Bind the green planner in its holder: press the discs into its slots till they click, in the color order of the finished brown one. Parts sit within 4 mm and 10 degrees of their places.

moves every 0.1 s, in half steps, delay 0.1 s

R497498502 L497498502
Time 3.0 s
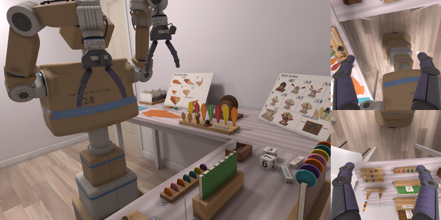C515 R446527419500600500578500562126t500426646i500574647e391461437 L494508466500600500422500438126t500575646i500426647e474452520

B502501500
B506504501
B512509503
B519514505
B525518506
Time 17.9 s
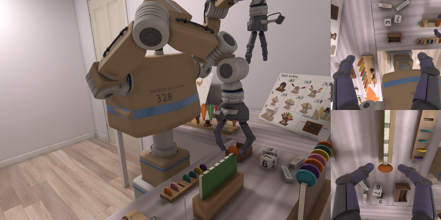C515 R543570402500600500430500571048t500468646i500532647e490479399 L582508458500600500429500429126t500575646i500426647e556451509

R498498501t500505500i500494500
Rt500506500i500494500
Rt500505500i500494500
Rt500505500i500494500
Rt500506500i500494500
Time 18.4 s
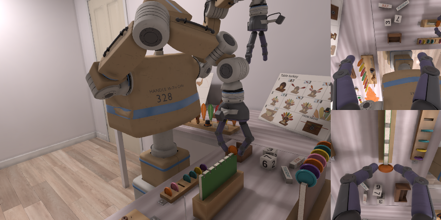C515 R543570402500600500430500571031t500476646i500523647e490479399 L582508458500600500429500429126t500575646i500426647e556451509

Rt500504499i500495499
Rt500506498i500491497
R498496501
R498492501t500508497i500488496
Rt500508498i500489497
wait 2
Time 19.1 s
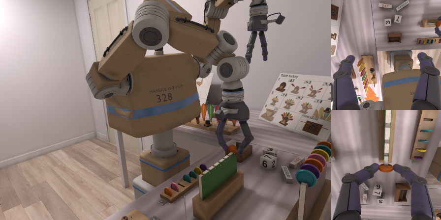C515 R543570402500600500430500571027t500478646i500522647e490479399 L582508458500600500429500429126t500575646i500426647e556451509

R498498501t500504499i500494499
Rt500500499i500499500
R497482502t500498500i500502500
R490462507t500496500i500504500
R472442519t500494500i500506499
R447440533i500505499
R427464539t500497499i500502499
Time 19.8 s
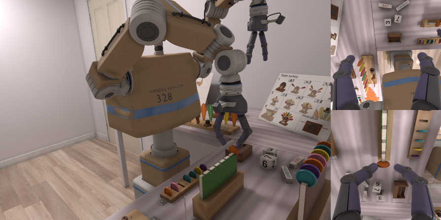C515 R541563404500600500429500571035t500474647i500526647e486475400 L582508458500600500429500429126t500575646i500426647e556451509

R412498542
R413532539t500501500
R421554533e476516468
R432574528
R447582521
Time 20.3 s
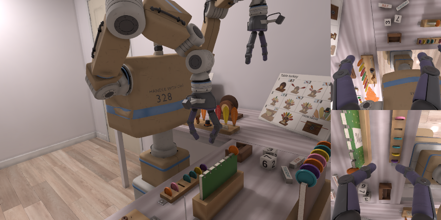C515 R521565413501600500429501571040t500472646i500528647e475472392 L582508458500600500429500429126t500575646i500426647e556452509

R462592516
R476594511
R487586506
R492570503
R497548502e519532497
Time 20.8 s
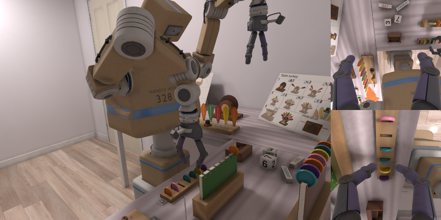C515 R512589416500600500430500571039t500472646i500528647e481486386 L582508458500600500429500429126t500575646i500426647e555452509

R497530502
R498512501
hold
hold
hold
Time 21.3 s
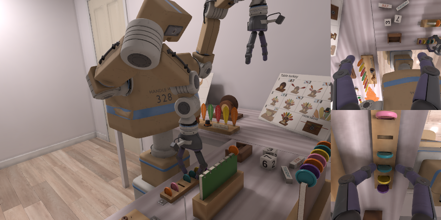C515 R512597417500600500430500571039t500472646i500528647e484491386 L582508458500600500429500429126t500575646i500426647e555452509

hold
hold
R501498502
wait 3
R501496502t500506500i500495500
hold
R501496502t500506500i500495500
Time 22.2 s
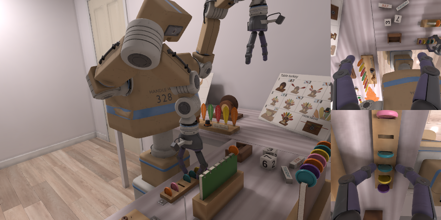C515 R512596416500600500430500571038t500473646i500527647e484491386 L582508458500600500429500429126t500575646i500426647e555452509

R501498502i500495500
Rt500500499i500495500
Rt500503499i500498499
Rt500507498i500493498
R498494501t500508498
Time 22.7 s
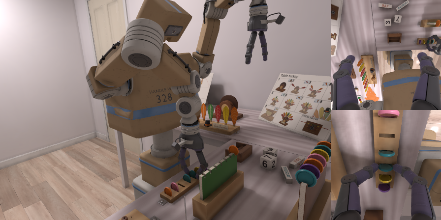C515 R513596416500600500430500571029t500477646i500522647e485491386 L582508458500600500429500429126t500575646i500426647e555452509

R498478501i500492497
R499456503
R499426503
R503402501i500492498
R512392497
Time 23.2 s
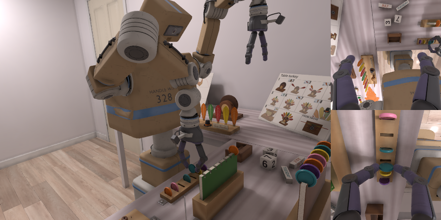C515 R513588416500600500430500571027t500479646i500522646e481485387 L582508458500600500429500429126t500575646i500426647e555452509

R523396492e465438523
R543408478
R562428463
R575456450
R581476441
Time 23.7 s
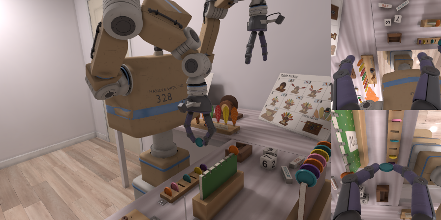C515 R521564412500600500430500571027t500479646i500522646e474472392 L582508458500600500429500429126t500575646i500426647e555452509

R570500443
R556514451
R535520467
R518518483
R506512494
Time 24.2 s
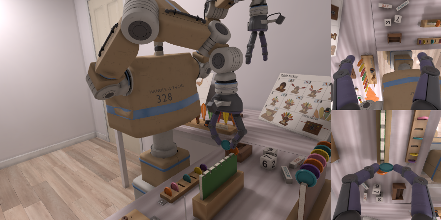C515 R538564399499600501429499571027t500479646i500522646e484476396 L582508458500600500429500429126t500575646i500426647e555452509

hold
hold
hold
R497502499502500496500
R496506498506502494500
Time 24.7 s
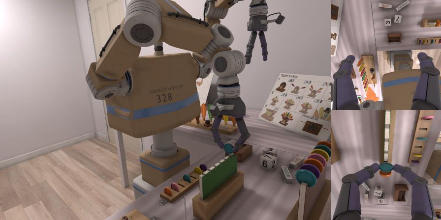C515 R539566398500600500429500571027t500479646i500522646e485477396 L582508458500600500429500429126t500575646i500426647e555452509

R496510498506502494500
R498512501
R499512503
R499508503
R497504502
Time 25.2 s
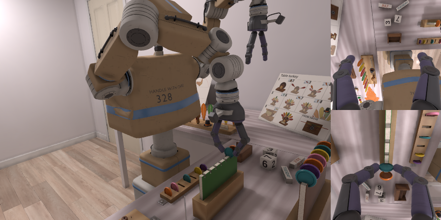C515 R539569397503600503430500572027t500479646i500522646e483479393 L582508458500600500429500429126t500575646i500426647e555452509

hold
hold
hold
Rt500503499i500496499
Rt500499500i500499500
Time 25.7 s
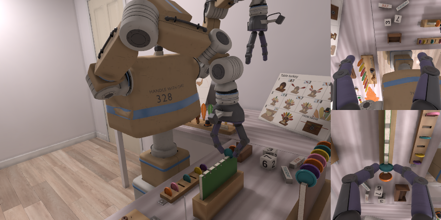C515 R538569397503600503430500572027t500479646i500522646e483479392 L582508458500600500429500429126t500575646i500426647e555452509

Rt500498500i500502500
Rt500496500i500504500
Rt500489500i500511500
hold
Ri500506500
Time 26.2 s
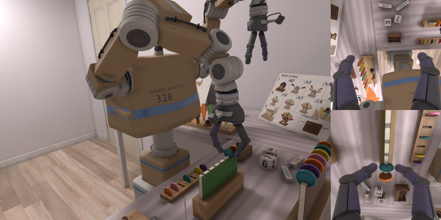C515 R538569397503600503430500572041t500471646i500529647e483479392 L582508458500600500429500429126t500575646i500426647e555452509

Rt500498500
R498510501498500501500
R498532501497498502500
R498556501497498502500
R497574502495500503500e529540500
